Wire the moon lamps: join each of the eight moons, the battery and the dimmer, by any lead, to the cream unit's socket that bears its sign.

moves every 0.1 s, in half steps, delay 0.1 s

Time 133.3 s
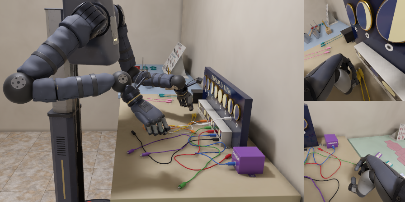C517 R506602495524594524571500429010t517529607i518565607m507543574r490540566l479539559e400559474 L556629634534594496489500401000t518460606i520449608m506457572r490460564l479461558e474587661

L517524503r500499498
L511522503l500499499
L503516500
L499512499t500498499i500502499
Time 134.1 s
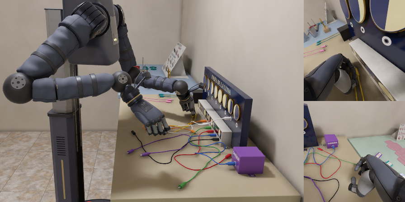C517 R506602494524594524571500429010t517529607i518565607m507543574r490540566l479539559e400558474 L559635635535594496489500401000t518460606i519449607m506457569r490459561l479460555e475587659

L483514497t501492496i501507497m500500497r500500497l500499498
L475512499m500500497r500500497
L463504499500498500500m500500497r499499497l500499498
L451500497t501493497i501506497l500499498e471504513
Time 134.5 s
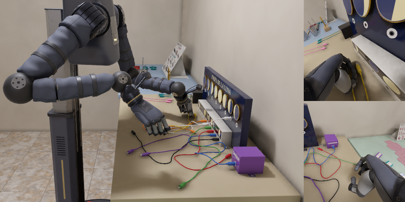C517 R506602494524594524571500429010t517529607i518565607m507543574r490540566l479539559e400559474 L555638634534594496489500401000t518460606i520450607m507457566r490459559l478459553e472588659

L445498497500496500500t501492496i501507496m500499498e468502513
L445500494500494500500r500499499e466504507
L446502493500494500500m500499499
L444502493500494500500
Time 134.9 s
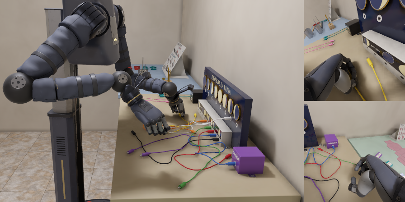C517 R506602495524594524571500429010t517529607i518565607m507543574r490540566l479539559e400558474 L544637633534594497492500400000t517460606i519450607m507456563r490458556l478458552e465589662

L445500491500494500500
L444500490500494500500
L444500487500494500500
L445500486501494501500
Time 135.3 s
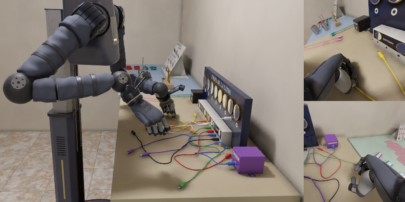C517 R506602495524594524571500429010t517529607i518565607m507543574r490540566l479539559e400559474 L532637631535594498496500400000t517460606i519450607m507455563r490457556l478458551e456590662

L448500486500494500500e451504477
L450500484500494500500e440504468
L452500484e444502470
L462500489500498500500e461500482
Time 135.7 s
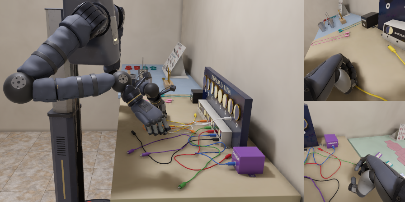C517 R506602495524594524571500429010t517529607i518565607m507543574r490540566l479539559e400558474 L520637628534594500501500400000t517460606i519450607m507455563r490457556l478458551e445591657

L476500492500498500500
L496492498
L514484503
L534476510
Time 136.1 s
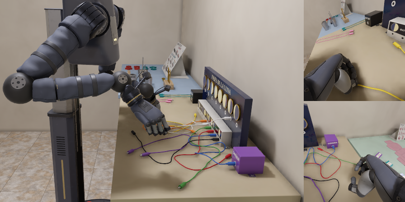C517 R506602495524594524571500429010t517529607i518565607m507543574r490540566l479539559e400558474 L514637626534594501502500400000t517460606i519450607m507455563r490457556l478458551e440591655

L549474511
L567474516501500499500
L581476519t501494497i501505497m500499499r500499499l500500499e564502501
L591482521499502499500t501498499i501501499m500500499e571500502
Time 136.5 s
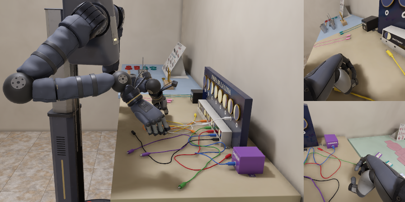C517 R506602495524594524571500429010t517529607i518565607m507543574r490540566l479539559e400558474 L525631629535594501502500400000t517460606i519450607m507455563r490457556l478458551e447591654

L594490521t501499499m500501502r500500501l501501501e569498498
L589494518i500500499m500501504r500501503l501502502e564496492
L579498514i500501499m500501504r500501504l501502503e557494490
L565500510501500499500m500500503r500501503e547494492
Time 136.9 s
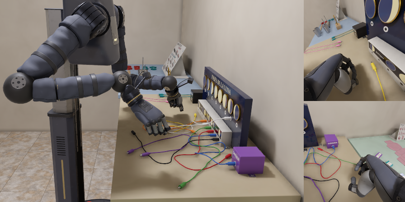C517 R506602495524594524571500429010t517529607i518565607m507543574r490540566l479539559e400558474 L545629633535594500501500400000t517460606i520449607m507456564r490457557l478459552e463591653

L552502509l500500502
L538502508m500500501
L527500505499502499500
L513500502
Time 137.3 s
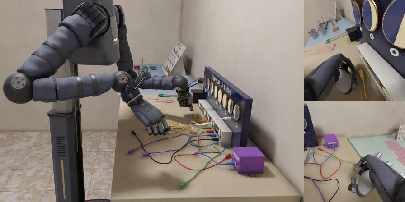C517 R506602495524594524571500429010t517529607i518565607m507543574r490540566l479539559e400559474 L557629635535594501501500400000t517460606i520449607m507456567r490458560l478460554e472590651

L504500502m500500501
hold
hold
L508506500
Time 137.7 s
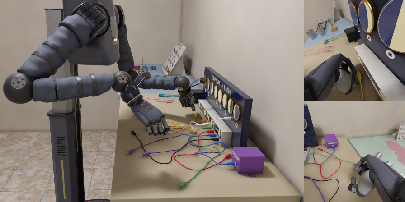C517 R506602495524594524571500429010t517529607i518565607m507543574r490540566l479539559e400559474 L559629636536593500500500400000t517460606i520449607m507456568r490458560l478460555e473589651

L520512501
L526518498
L526524498
L518524499
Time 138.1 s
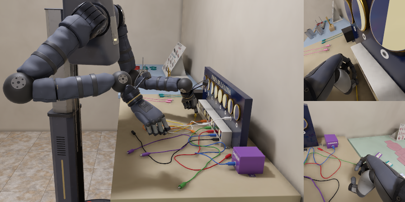C517 R506602495524594524571500429010t517529607i518565607m507543574r490540566l479539559e400559474 L563632636536593500500500400000t517460606i520449607m507456568r490458560l478460555e475589650

L510524499
L506518500
L500512500
L490506498501498499500
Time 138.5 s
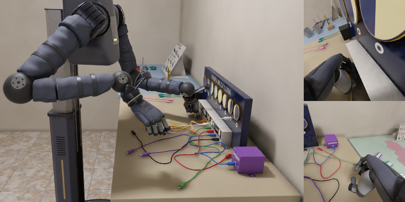C517 R506602495524594524571500429010t517529607i518565607m507543574r490540566l479539559e400559474 L565637636536593500500500400000t517460606i520449607m507456568r490458560l478460555e477589648

L479504498
L466500499e477506513
L456500500t501496498i501504498e468506519
L450500500499498501500t501492496i501507496m500500498r500500499l501500499
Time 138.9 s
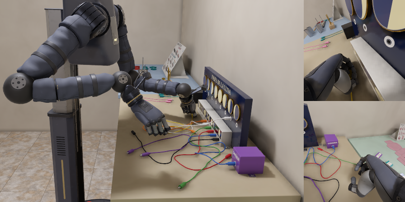C517 R506602494524594524571500429010t517529607i518565607m507543574r490540566l479539559e400559474 L560637635536593501501501400000t517460606i520449607m507456568r490458560l478460555e474590649

L449500498m500500497r500499498l500499498
L451500497r500499497
L451502494501498501500t501492496i498507496m500500497l500499498
L451502494i498507496r500499498l500499498
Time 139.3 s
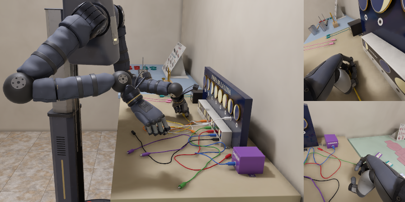C517 R506602495524594524571500429010t517529607i518565607m507543574r490540566l479539559e400558474 L549637635536593501502500400000t517459606i523450607m507456565r490457558l478459553e465591651

L454500492m500499498
L455500490499498501500e471502508
L459500492
L468502495501498501500
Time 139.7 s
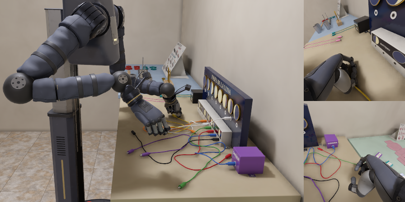C517 R506602495524594524571500429010t517529607i518565607m507543574r490540566l479539559e400559474 L539638633535594501504500400000t517459606i523450607m507455563r490457556l478458551e458592652

L479500495
L493492498
L504482502500502500500
L511472503500510500500
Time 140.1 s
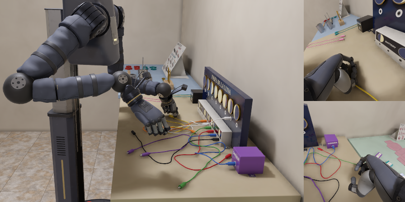C517 R506602494524594524571500429010t517529607i518565607m507543574r490540566l479539559e400559474 L535636632535594502504501400000t516459606i523450607m507455563r490457556l478458551e454592653

L510464505500518500500
L506462503500524500500
L503464500500526500500
L503468500500522500500t501498499i497502499m500499498r499499498l500499498e503490535
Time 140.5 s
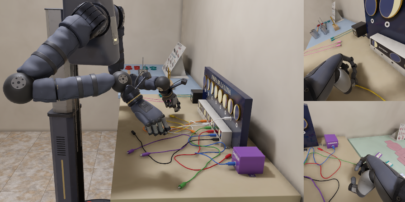C517 R506602495524594524571500429010t517529607i518565607m507543574r490540566l479539559e400559474 L537629632534594497490501401000t516459606i523450607m507455563r490457556l478458551e455591657

L501474501500516500500t501500499i497500499m500501500r499500500l501501500
L501486501500508500500i498500499m500501503r500501502l501501502
Lm500501504r500502504l501502504
Lm500500504
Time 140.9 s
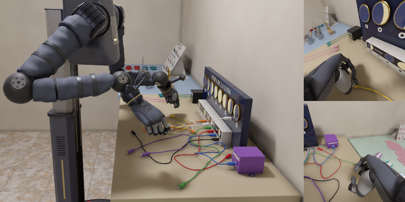C517 R506602495524594524571500429010t517529607i518565607m507543574r490540566l479539559e400559474 L537624632534594494480501402000t517460605i520449607m507456564r490457557l478459552e455589663

Lr500501502
hold
Lm500501501r500500501l501500501
hold
